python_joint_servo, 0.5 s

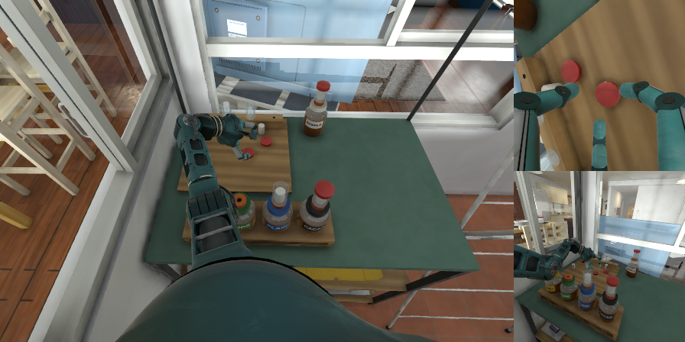R joints -12 43 53 -67 -81 -101, 663 -51 69, 19 -44 -87, -36 80 -48, 60, tips 0 -38 152, 33 19 152, -33 19 152. Torso joints 610. Base. Head -8 55. Camera 101 -10 714, 57 -8 -82, -14 -99 0
arm.servo_j([-0.208, 0.758, 0.930, -1.177, -1.417, -1.764])
arm.gripper.move(0.060)
arm.move_thumb(0.000, -0.038, 0.152)
arm.move_index(0.033, 0.019, 0.152)
arm.move_middle(-0.033, 0.019, 0.152)
torso.move(0.610)
base.move(0.000, 0.000, 0.000)
head.move(-0.140, 0.961)

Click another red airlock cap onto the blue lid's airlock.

arm.servo_j([-0.176, 0.795, 0.743, -1.201, -1.323, -1.637])
arm.move_index(0.032, 0.019, 0.152)
arm.move_middle(-0.032, 0.019, 0.152)
head.move(-0.137, 0.961)
